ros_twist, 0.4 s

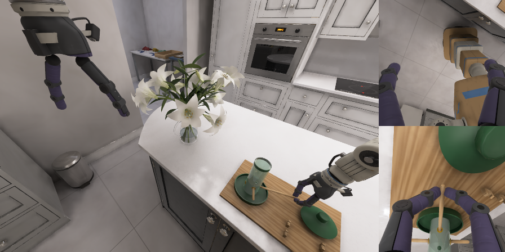R 446 -351 60, 4 24 -97, -99 17 0, 2, tips 0 -9 146, 0 10 146. L 312 265 479, 0 0 -100, 0 -100 0, 126, tips 0 75 146, 0 -74 147. Base. Camera 101 15 624, 78 15 -61, 19 -98 0

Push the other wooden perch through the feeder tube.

right_twist: {linear: {x: 0.010, y: 0.050, z: -0.002}, angular: {x: 0.00, y: 0.00, z: 0.00}}
right_gripper: {position: 0.000}
right_thumb: {thumb_x: 0.000, thumb_y: 0.000, thumb_z: 0.000}
right_index: {index_x: 0.000, index_y: 0.000, index_z: 0.000}
left_twist: {linear: {x: 0.000, y: 0.000, z: 0.000}, angular: {x: 0.00, y: 0.00, z: 0.00}}
left_gripper: {position: 0.126}
left_thumb: {thumb_x: 0.000, thumb_y: 0.000, thumb_z: 0.000}
left_index: {index_x: 0.000, index_y: 0.000, index_z: 0.000}
cmd_vel: {linear: {x: 0.000, y: 0.000}, angular: {z: 0.000}}
